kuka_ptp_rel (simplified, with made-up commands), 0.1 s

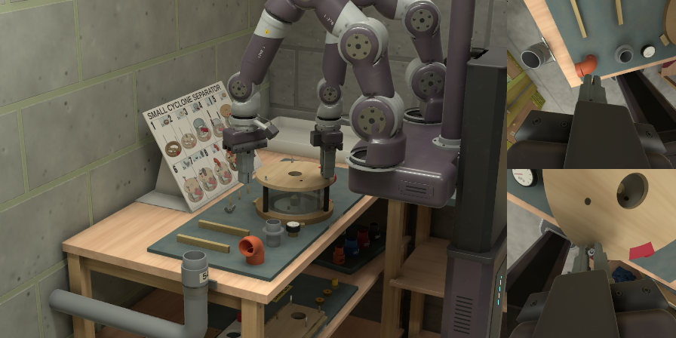R joints -24 11 40 121 0 8 -18, 288 -87 141, 0 0 -100, 68 -74 0, 12. L joints 8 13 21 119 0 27 -37, 364 232 216, 0 0 -100, -48 -88 0, 2. Torso joints 798. Base. Camera -494 1801 876, 44 -83 -34, -88 -47 0

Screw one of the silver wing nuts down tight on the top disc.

R: PTP_REL {A1 0.00, A2 -0.31, A3 0.30, A4 0.18, A5 0.13, A6 -0.56, A7 11.56}
R: GRIP(0.0)
L: GRIP(6.2)
